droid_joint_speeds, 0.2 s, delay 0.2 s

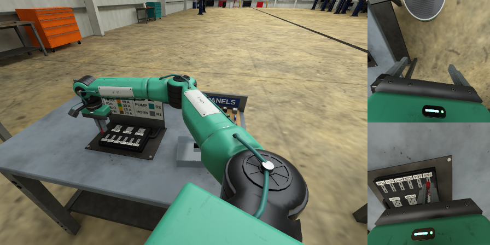R joints 87 44 -89 69 -92 88 -85, 723 -374 94, 1 0 -100, 94 34 0, 7. L joints 128 39 -97 108 -57 97 -111, 479 148 372, 0 0 -100, 0 100 0, 110. Torso joints 620. Base. Head -58 37. Camera 101 -74 575, 42 -68 -61, -85 -53 0

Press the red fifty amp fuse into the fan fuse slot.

[-0.05, -0.01, -0.01, -0.02, -0.02, -0.06, -0.01, 1.00, 0.00, 0.00, 0.00, 0.00, 0.00, 0.00, 0.00, 0.00, 0.000, 0.000, 0.000, 0.00, 0.00, 0.00]
